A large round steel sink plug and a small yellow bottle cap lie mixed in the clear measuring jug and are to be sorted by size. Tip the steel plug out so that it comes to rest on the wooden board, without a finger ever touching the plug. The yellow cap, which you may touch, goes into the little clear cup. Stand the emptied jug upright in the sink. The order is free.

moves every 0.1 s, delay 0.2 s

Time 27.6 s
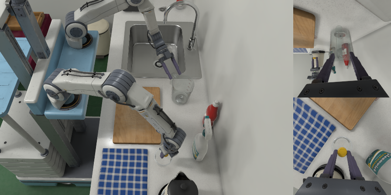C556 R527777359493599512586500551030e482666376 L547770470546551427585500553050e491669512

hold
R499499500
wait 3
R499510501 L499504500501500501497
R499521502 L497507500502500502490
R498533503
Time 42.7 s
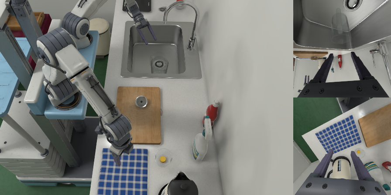C556 R483733340500600500552500586058e439630384 L514779552548553430583500556058e463684566

L492465510
L495480506
hold
hold
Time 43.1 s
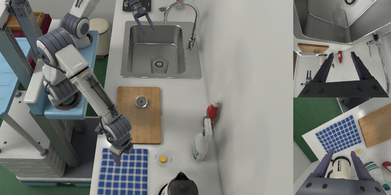C556 R483733340500600500552500586058e439630384 L511764557548553430583499556058e458672564

hold
L500500499
hold
hold
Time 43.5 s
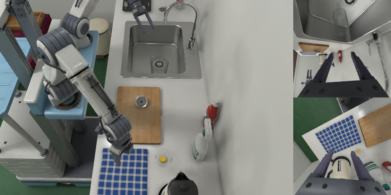C556 R483733340500600500552500586058e439630384 L510762557547553430583500556058e457670564

hold
hold
hold
hold
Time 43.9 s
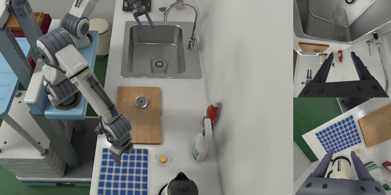C556 R483733340500600500552500586058e439630384 L510762557547553430583500556058e457670563

hold
hold
hold
hold
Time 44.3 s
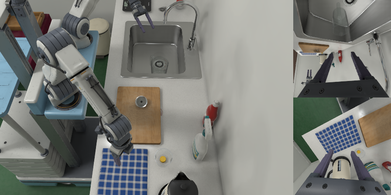C556 R483733340500600500552500586058e439630384 L510762557547553430583500556058e457670563

done
